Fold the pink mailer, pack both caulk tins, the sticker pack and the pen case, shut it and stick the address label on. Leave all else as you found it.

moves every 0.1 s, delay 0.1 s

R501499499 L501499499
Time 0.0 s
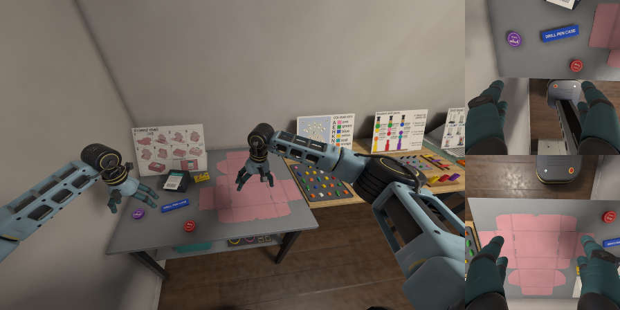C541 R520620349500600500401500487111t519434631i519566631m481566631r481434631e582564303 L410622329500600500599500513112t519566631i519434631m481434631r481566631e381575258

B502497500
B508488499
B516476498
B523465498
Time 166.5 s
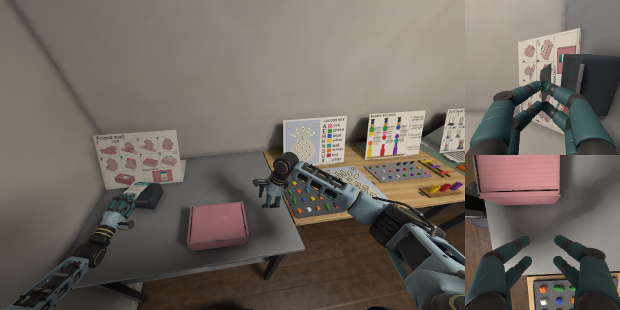C541 R535644344483598498491500600035t519474631i519526632m481525631r481475631e593587286 L386643349511500599500600500000t519504630i519492630m481494631r481505630e388600232

R501475499e499475500 L501474499e501475502
R501479499e498476500 L501478499e503476504
R500486499e498482500 L501486499e503483505
R500494499 Le502491504
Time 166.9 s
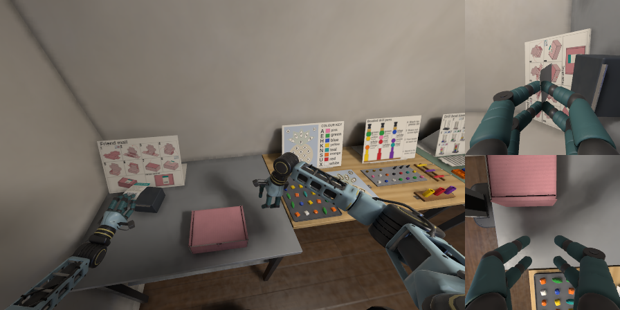C541 R535646344483598498491500600035t519474631i519526632m481525631r481475631e593587286 L386644350511500599500600500000t519504630i519492630m481494631r481505630e388600233

hold
L500499499
hold
hold
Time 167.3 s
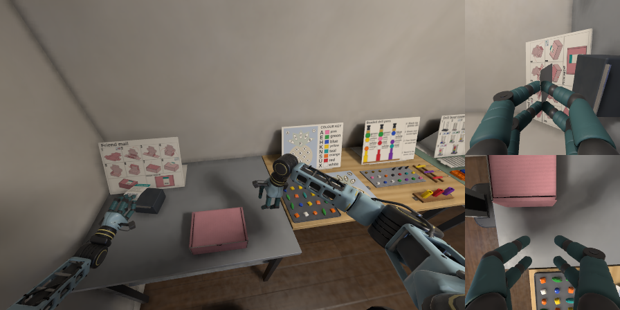C541 R535646344483598498491500600035t519474631i519526632m481525631r481475631e593588286 L386645349511500599500600500000t519504630i519492630m481494631r481505630e388600233

hold
Le498497503
Le495493505
Le492490508
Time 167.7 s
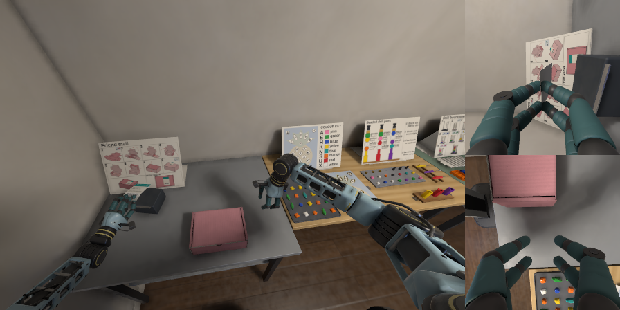C541 R535646344483598498491500600035t519474631i519526632m481525631r481475631e593588286 L386645349511500599500600500000t519504630i519492630m481494631r481505630e388599233

R500499499500502500500 L504499498500499500500e492490507
R496500499498510498500 L522500494498498500500e496496495
R491501499496520495500 L544501489497497500500
R487502499495528494500 L561501485496497500500
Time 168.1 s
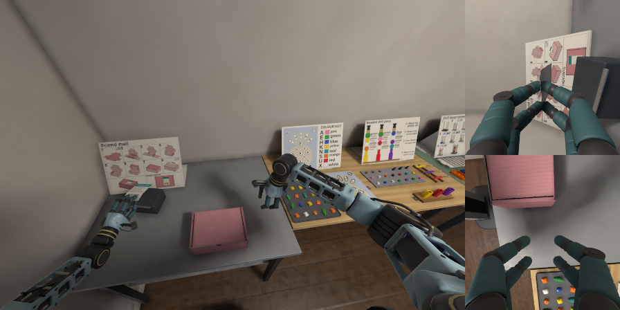C541 R534647344485599498501502600035t519474631i519526632m481525631r481475631e591588287 L392646348509502600500600498000t519504630i519492630m481494631r481505630e386598232

R486502499494531493500 L567501483496497500500
R486502499494531493500 L568501483495496500500
R486502499493531494500 L567501483495496500500e542532470
R486502500493531495500 L567501484496496500500
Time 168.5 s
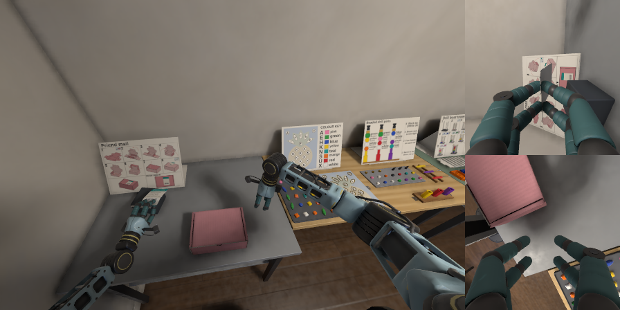C541 R529648344491599494538509592035t519474631i519526632m481525631r481475631e584590290 L414647342504508600501600492000t519504630i519492630m481494631r481505630e397608221

R486501500492531496500 L567500484496497500500
R486501500492531496500 L567500484496497500500
R486502499491531497500 L567500483495497501500e559519481
R486503499491531498500 L567501484496496501500
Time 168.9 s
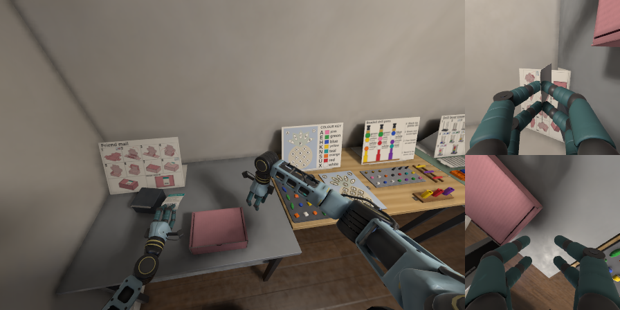C541 R524648345492599487569515571035t519474631i519526632m481525631r481475631e577592293 L437647337500513599501599487000t519504630i519492630m481494631r481505630e416617212

R485503499491531499500 L567501484496496501500
R485502499491531500500 L567502484495496500500
R486502499491531501500 L567502484495496500500
R486502499491532502500 L567502484495496500500
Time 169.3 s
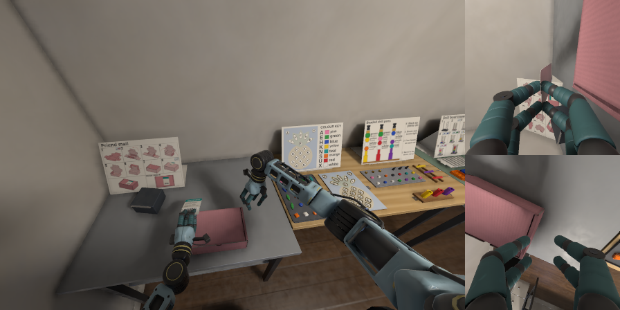C541 R519649345488597480588520543035t519474631i519526632m481525631r481475631e572593294 L457648332495518598501598482000t519504630i519492630m481494631r481505630e429619209

R487502499492530502500 L567501484495497500500
R491501499494521501500 L567501484495497500500
L563501485496497500500
R498500499 L544500489497498499500
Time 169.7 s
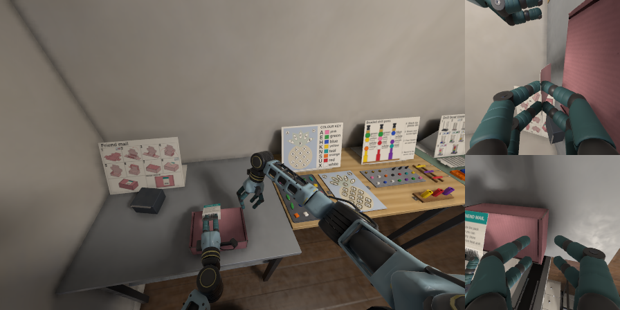C541 R515650345479595477596524512035t519474631i519526632m481525631r481475631e568595293 L479649326490524597502597476000t519504630i519492630m481494631r481505630e445619209

L523499494
hold
L500500498500500500500
L499500499
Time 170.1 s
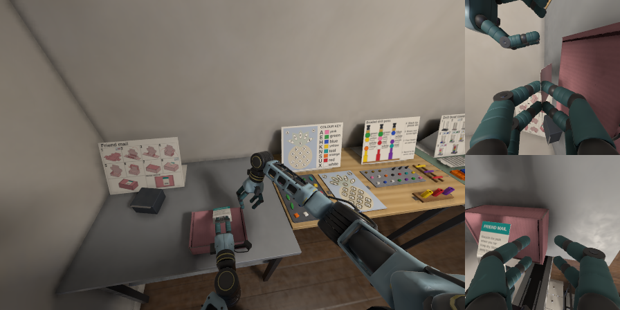C541 R515650345479595477596524510035t519474631i519526632m481525631r481475631e568595293 L488649324489526596503597474000t519504630i519492630m481494631r481505630e452618209

hold
hold
Le494502504
Le487505508
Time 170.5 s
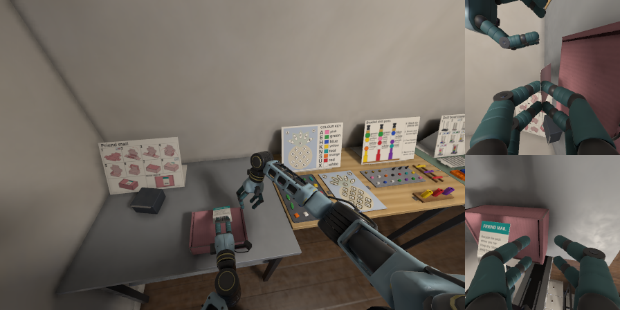C541 R515650345479595477596524511035t519474631i519526632m481525631r481475631e568595293 L488649324489526596503597474000t519504630i519492630m481494631r481505630e452618210

Re502497502 L499501499e481506512
L498506498e483505511
L498512498500501500500
L498515497497501499500
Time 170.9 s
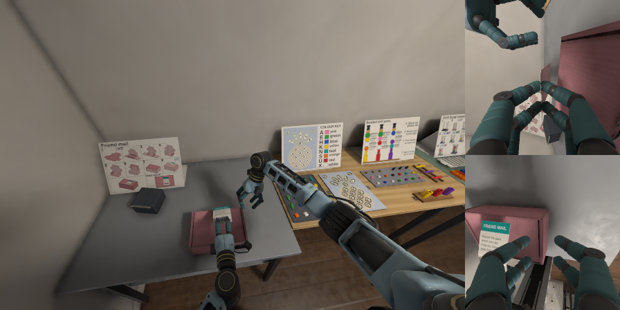C541 R515650345479595477596524511035t519474631i519526632m481525631r481475631e568595293 L488651324489525596503597475000t519504630i519492630m481494631r481505630e447620213

R497499498 L499517495494501499500
R477500492501500494500 L499515494489500499500
R451503484502501488500 L499514492484500498500
R432505479502501484500 L499513492481500497500
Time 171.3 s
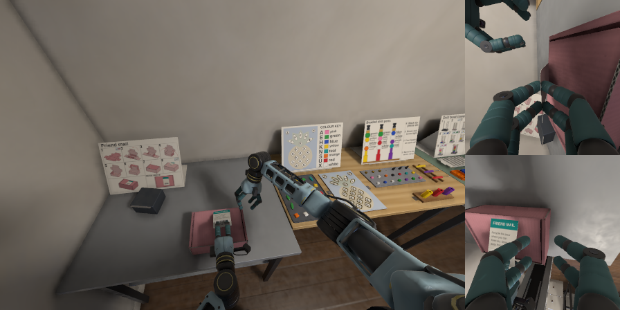C541 R508651343484596477598519510035t519474631i519526632m481525631r481475631e563595295 L487657323490536593503593464000t519504630i519492630m481494631r481505630e448619212

R427508477503501483500 L499513492481500497500e510498497
R442516482503500486500 L500509494486500498500e504500502
R462527487502500491500 Le501501503
R482531492501500495500
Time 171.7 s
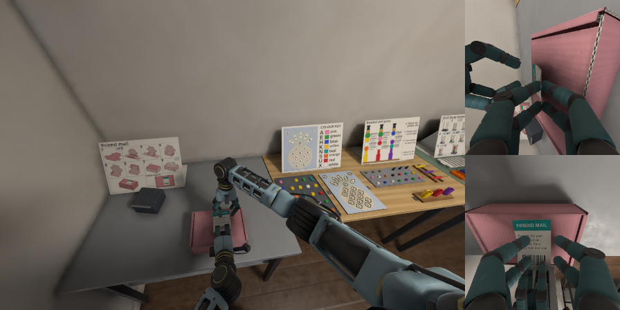C541 R489656337501598479599501510035t519474631i519526632m481525631r481475631e543592296 L488661320491552585506585448000t519504630i519492630m481494631r481505630e452618211

R494529495
R499519497501500500500
L500500499
hold
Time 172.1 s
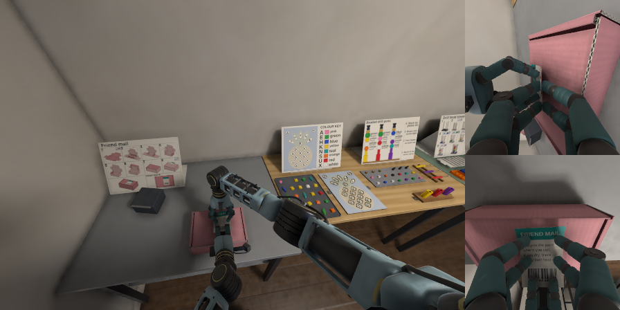C541 R486663337502598479600500510035t518475631i519526631m481525631r481475631e537592295 L488661321491553585506585448000t519504630i519492630m481494631r481505630e451618211

R501504499
Ri500499500
hold
Lt500505500i500497500m500497500r500504501
Lt500504499r500503500
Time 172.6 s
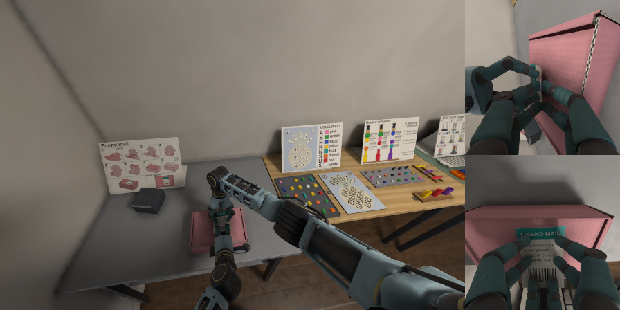C541 R486663337502598480600500510035t518475631i519526631m481525631r481475631e537593295 L488661321491553585506585448000t519504630i519492630m481494631r481506630e451618212

hold
Lt500504500i500497500m500497500r500503500
Ri500498500 Lt500504500i500497499r500504500
Lt500503501m500497500r500505501
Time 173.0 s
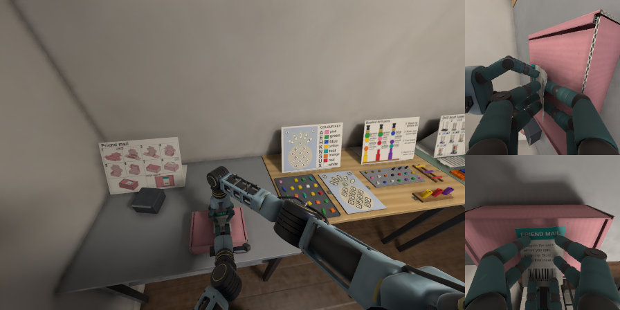C541 R486663337502598480600500510035t518475631i519526631m481525631r481475631e537593295 L488661321491553585506585448004t519509630i519489630m481491631r481509630e451618212

Lt500500501i500497500r500506502
hold
hold
hold
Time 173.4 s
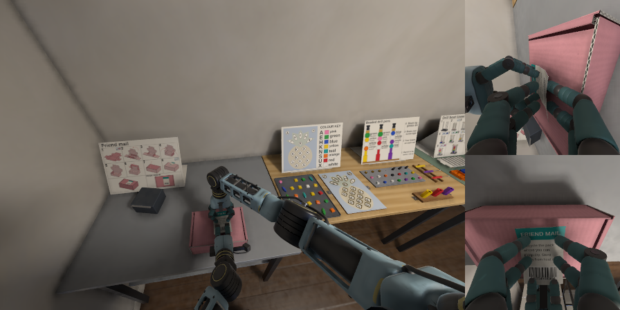C541 R486663337502598480600500510035t518475631i519526631m481525631r481475631e537593295 L488661321491553585506585448008t519511631i519486630m481488631r481514632e451618212

Rt501499500 Lt500495499i500497500m500497500r500496499
Lt500493498r500494499
Ri500497501 L499500500t500491497i500497500r500494498
L498501500i500496500m500497500r500495498
